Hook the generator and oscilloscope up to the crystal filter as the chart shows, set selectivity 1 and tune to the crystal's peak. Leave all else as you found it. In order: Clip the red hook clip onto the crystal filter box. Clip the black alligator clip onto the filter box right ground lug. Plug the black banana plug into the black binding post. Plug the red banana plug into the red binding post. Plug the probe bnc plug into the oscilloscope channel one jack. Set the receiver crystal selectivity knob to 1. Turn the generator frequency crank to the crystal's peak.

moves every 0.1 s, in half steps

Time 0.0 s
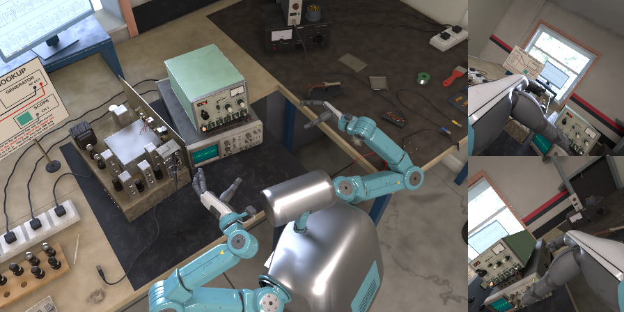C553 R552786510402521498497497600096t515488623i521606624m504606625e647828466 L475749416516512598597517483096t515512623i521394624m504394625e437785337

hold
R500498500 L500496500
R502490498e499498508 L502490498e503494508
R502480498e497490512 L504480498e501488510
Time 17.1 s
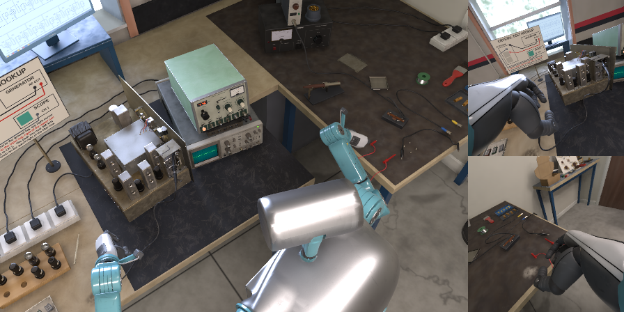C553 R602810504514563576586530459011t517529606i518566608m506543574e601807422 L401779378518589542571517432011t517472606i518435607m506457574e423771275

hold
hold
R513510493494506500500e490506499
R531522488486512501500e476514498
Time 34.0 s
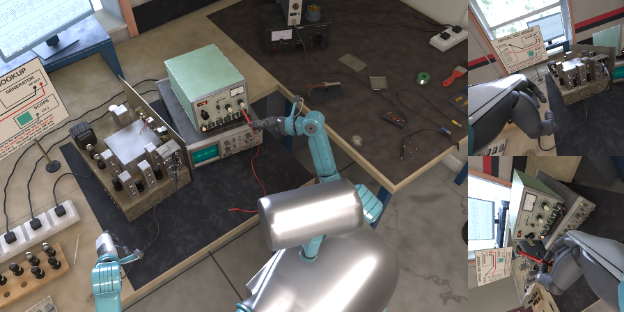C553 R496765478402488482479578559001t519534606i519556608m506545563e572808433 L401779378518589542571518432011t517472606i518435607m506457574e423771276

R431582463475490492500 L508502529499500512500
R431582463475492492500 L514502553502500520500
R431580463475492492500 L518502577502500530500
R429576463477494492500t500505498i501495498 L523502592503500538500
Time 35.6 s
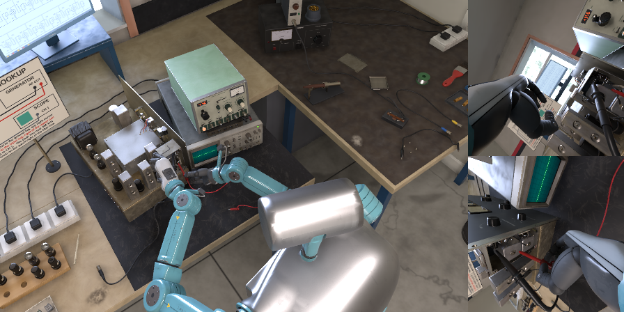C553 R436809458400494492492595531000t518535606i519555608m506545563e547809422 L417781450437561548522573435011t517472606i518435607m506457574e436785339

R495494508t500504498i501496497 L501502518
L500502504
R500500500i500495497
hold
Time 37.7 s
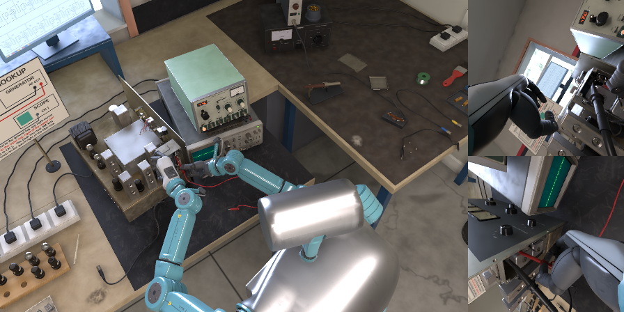C553 R433807465400495493493595530000t518535606i519555608m506545563e544805427 L417781451436560548520574435011t517472606i518435607m506457574e437785341

Rt501508496i502492495
Rt501510495i502491494
Rt502511495i502490494
Rt502512494i502488493
Rt502514492i503487491
R500500502
R502502500t502514493
R502502498
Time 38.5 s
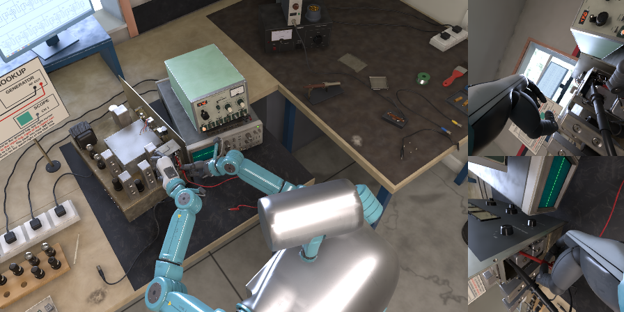C553 R433807465400494493493595530000t517535606i519555608m506545563e544805427 L417781451436560548520574435011t517472606i518435607m506457574e437785341

R504504496
R504504496498500500500
hold
hold
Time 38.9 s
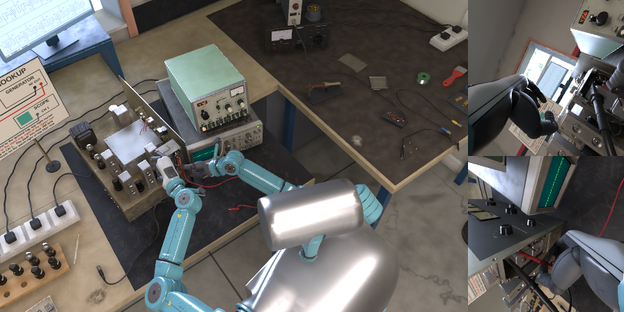C553 R433807464400494493492595530000t518535606i519555608m506545563e544805427 L417781451436560548520574435011t517472606i518435607m506457574e437785341

hold
R504506496
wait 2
R502506500t501511494i502490494
R500504502t501504498i501496498
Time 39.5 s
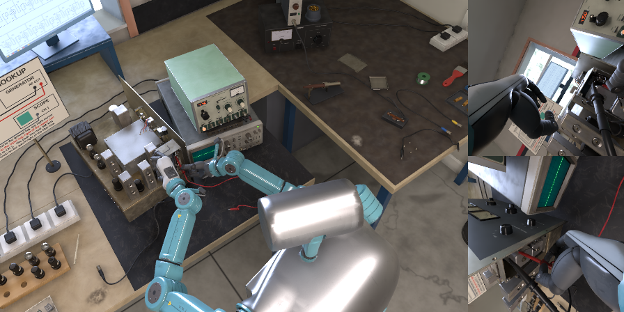C553 R433806464400494493492595530000t518535606i519555608m506545563e544805427 L417781451436560548520574435011t517472606i518435607m506457574e437785341

R500504502500500500500t500499500i500501500
Rt500499500
Rt500498500i500502500
Rt500497501i500503500
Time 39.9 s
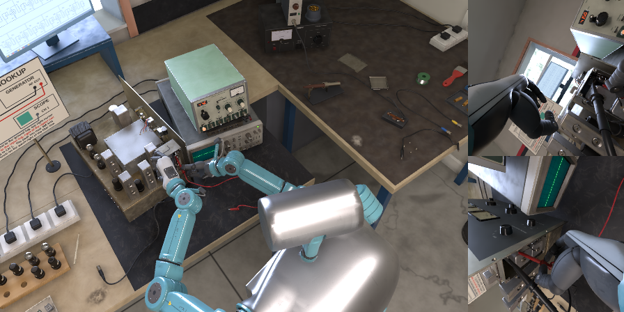C553 R433807464400494493492595530003t518532607i519557608m506545563e544805427 L417781451436560548520574435011t517472606i518435607m506457574e437785341

Rt500495501i499507500m500500502
Rt498489500i498512500m500499506
Rt499490499
Rt499496499m500500506
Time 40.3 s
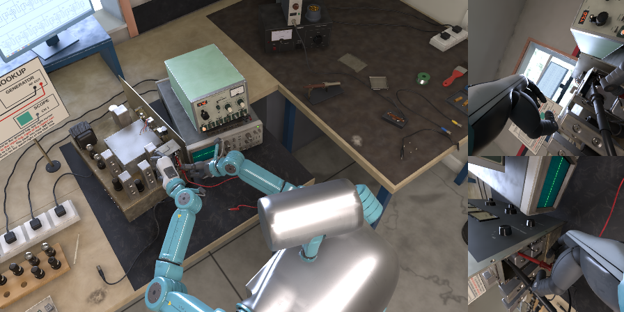C553 R433807464400494493492595530020t517521607i517569608m506544568e544805427 L417781451436560548520574435011t517472606i518435607m506457574e437785341

Rt500502500m500500506
R504498504t500503500
R515498507m500500503
R531498510e531504514
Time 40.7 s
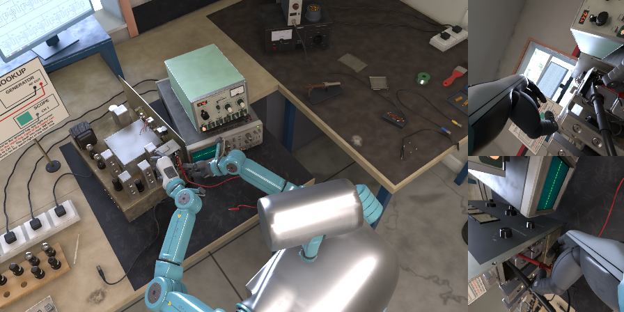C553 R435807465400494493492595530017t517524607i517569608m506544574e545806427 L417781451436560548520574435011t517472606i518435607m506457574e437785341

R549498510e548508518
R564502499504498500500t500501500e563516509
R576508476510492497500
R574502470520486494500
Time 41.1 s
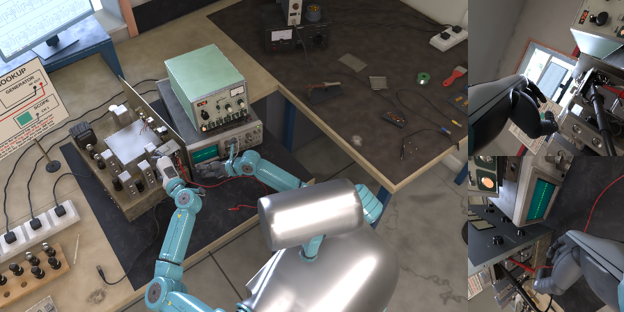C553 R448807464401495491493594533017t517525607i517569608m506544574e558809429 L417781451436560548520574435011t517472606i518435607m506457574e437785341

R559488487533478491500
R545476507543470489500
R537468515547468488500
R535466515547468488500
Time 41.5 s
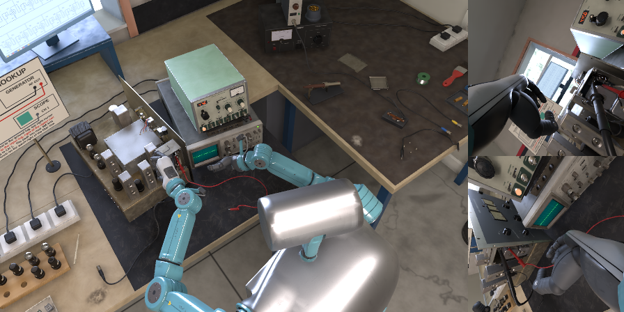C553 R460803463405511471490579560017t517525607i517569608m506544574e570805436 L417781451436560548520574435011t517472606i518435607m506457574e437785341

R535466515547468486500
R535466517547468486500 L497500488500500494500
R535466517547468486500 L489498467499500486500
R533464513547468488500 L481494437498498474500
